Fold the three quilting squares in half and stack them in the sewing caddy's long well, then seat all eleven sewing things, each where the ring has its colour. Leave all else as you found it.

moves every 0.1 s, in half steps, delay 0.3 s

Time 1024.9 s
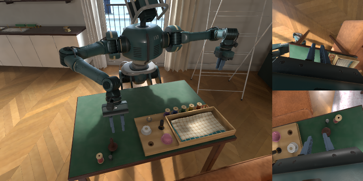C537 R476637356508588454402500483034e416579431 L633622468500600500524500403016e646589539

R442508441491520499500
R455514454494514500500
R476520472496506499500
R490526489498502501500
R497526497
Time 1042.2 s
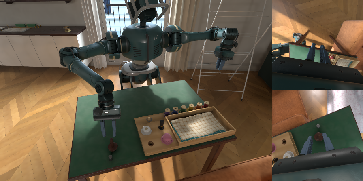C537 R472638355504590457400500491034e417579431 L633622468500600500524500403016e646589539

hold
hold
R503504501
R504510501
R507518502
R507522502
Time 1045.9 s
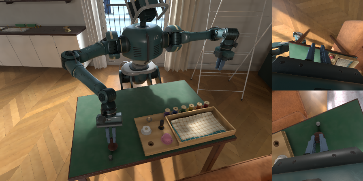C537 R473647355504590456400500491014e418581430 L631621466498600501529502404026e647587536

R513462508504502494500 L452490465508470512500
R516468511510506486500 L454490465508470512500
R522472514516508478500 L454488465506470513500e498480456
R524478515519510475500 L454488465506470513500e497480461
R527478518519510475500 L452488465506468513500e495480460
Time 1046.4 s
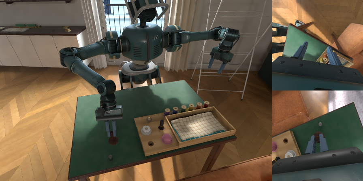C537 R476636358510592461401509494014e417578431 L617618456485599507556514418064e648583522

R527478518517508475500 L452490465508468512500e495486460
R528476520517508475500 L454488465506470513500
R530476519519510475500 L454488463506470513500
R529478518517510475500 L454488463506470513500
R529478518517508475500 L454490463508470512500
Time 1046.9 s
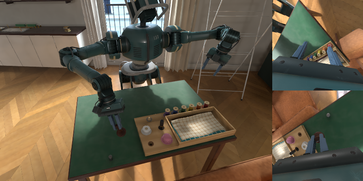C537 R484629363530592476406532506014e416579431 L605615446472596507575526439064e646579511

R530476519517508475500 L454490463508470512500
R530480519519510475500 L454488463506470513500
R527482516517510475500 L454488465506470511500
R524484515517510475500 L454488463506468511500e488486472
R522488514517508475500 L456488462506470513500e489488474
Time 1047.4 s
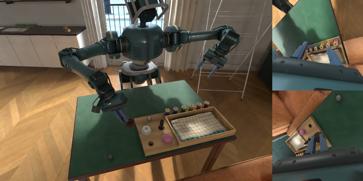C537 R491623368548587487415549520014e416580432 L593612436461592505585538463064e644576501

R522486514519508475500 L456486462506470513500e488492472
R522486514519510475500 L454488463508470512500e489494474
R523486513516510473500 L454488463508468512500e487490475
R522488514516510473500 L455488460506468513500
R522488514517508475500 L456488462506470513500
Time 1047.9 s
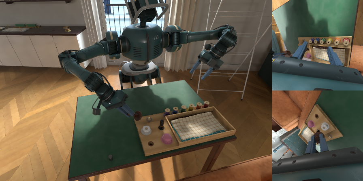C537 R498619372568573496434564538014e414584432 L579608425450587497587550495064e641574493

R522488514517508475500 L456488462506470513500
R523486511517510475500 L457488462506470511500
R521486512517510475500 L456488462508470510500
R522486514517508475500 L456488462508470512500
R521486512519508475500 L456488462506470513500e482484479
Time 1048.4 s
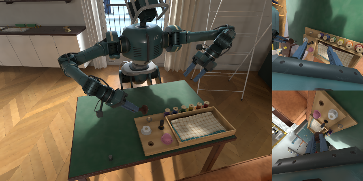C537 R503616375582557500452570553014e412589434 L568605415444582488579558520064e637571486

R521484512519510475500 L457488460506468513500
R521486512517510475500 L457486460506468513500
R520486510516508473500 L457488462506470513500
R521486512516508473500 L457488462506470513500
R518486511517510475500e492516509 L457488462508470510500
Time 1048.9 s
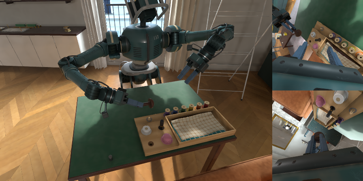C537 R509611378593536500474569568014e409594436 L556602404440577476562563546064e631568479

R518484511517510475500 L457488462508470510500
R518486511517508475500 L457488460506468513500
R518486511517508475500 L459488461506468513500
R516486511516508478500 L463490466508472510500e466472482
R513488508514508480500 L467492471505476509500
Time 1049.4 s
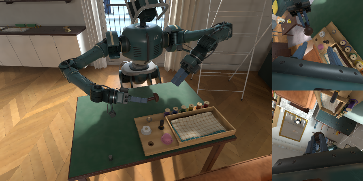C537 R514608381599512496496560580014e408600438 L544599393441572464539565566064e623563472

R510490505509506484500 L476492479503482508500
R508494504507504489500 L484496484504488505500
L493498492
L497498497
hold
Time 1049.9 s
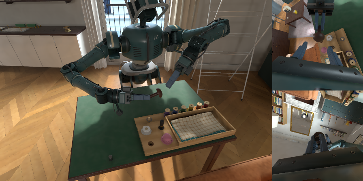C537 R518605383599497490510549586014e408606440 L536597386443570456519563575064e616558467

hold
L496506499500500500495
L492512496
L487520494
L483524493
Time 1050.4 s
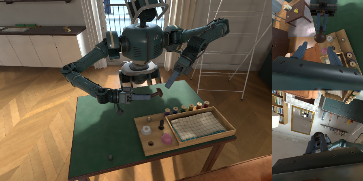C537 R518605383599496490511549586014e408606440 L535597385444570456519563575060e615558467

L481522494
L480516496
L480512496
L480510496
L482508498
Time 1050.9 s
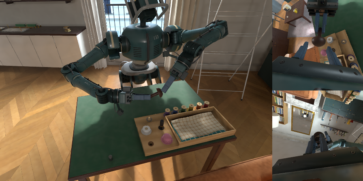C537 R518605383599496490511549586014e408606440 L531602384444570456519563575059e612559464

L485508499
L489506498
L493504498
L496502499
L498500501
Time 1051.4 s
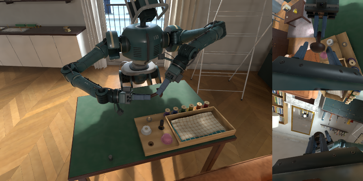C537 R518605383599496490511549586014e408606440 L526605383444570456519563575059e609560461

hold
hold
L500500500500500500494
hold
L500500500500500500494
hold
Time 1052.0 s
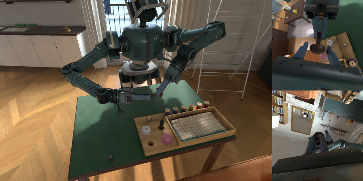C537 R518605383599496490511549586014e408606440 L526605383444570456519563575053e609560461

L500500500500500500494
hold
L500500500500500500494
hold
hold
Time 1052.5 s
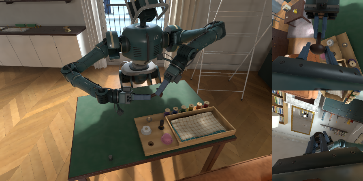C537 R518605383599496490510549586014e408606440 L526605383444570456519563575045e609560461

hold
R500500500499500498518
hold
hold
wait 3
R498502501
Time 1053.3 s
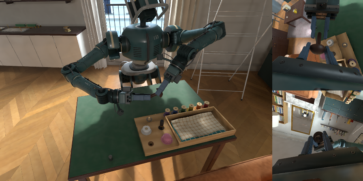C537 R518605383599495490511549586032e408607440 L526605383444570456519563575045e609560461

R491504499
R482508498
R473512496
R469514496
R470512491
R473512490497498505500
R479512488492494513500
